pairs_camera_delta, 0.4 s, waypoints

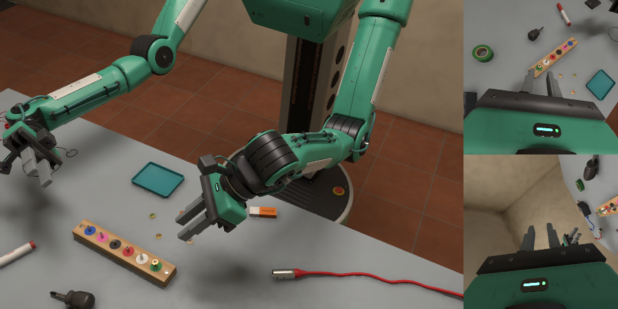R -361 39 771, 46 52 -72, 42 58 69, 26. L -86 131 748, -72 60 34, -21 -66 73, 26. Camera 735, 0 -74 -68

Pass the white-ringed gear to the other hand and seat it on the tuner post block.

done
